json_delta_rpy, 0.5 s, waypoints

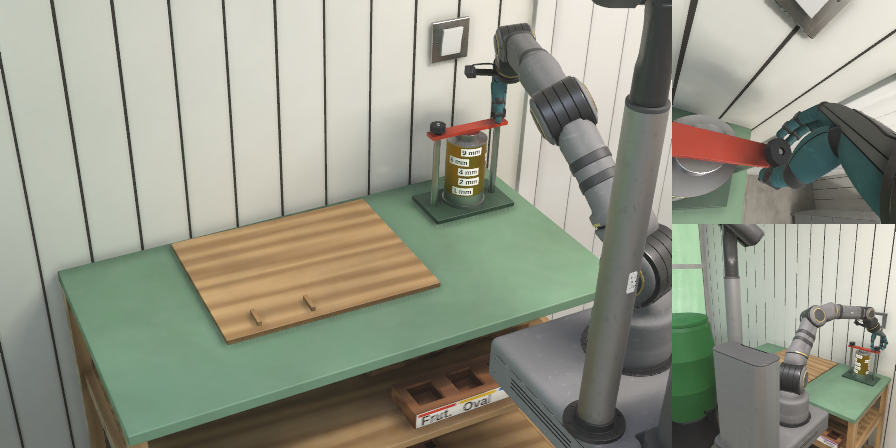R 634 -108 195, -1 1 -100, 86 -51 -2, 41, tips 12 12 105, 18 66 106, 3 66 106. Base. Camera -918 964 1096, 77 -36 -53, -42 -91 -1

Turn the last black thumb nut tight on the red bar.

{"arm": {"position": {"x": 0.3, "y": -0.1, "z": 2.4}, "rotation": {"roll": -0.1, "pitch": -0.9, "yaw": 63.0}, "thumb": {"thumb_x": 0.5, "thumb_y": 0.5, "thumb_z": 0.0}, "index": {"index_x": 0.0, "index_y": 0.6, "index_z": 0.0}, "middle": {"middle_x": 0.0, "middle_y": -0.3, "middle_z": -0.1}}, "base": {"forward": 0.0, "left": -0.1, "turn_left": 0.0}}
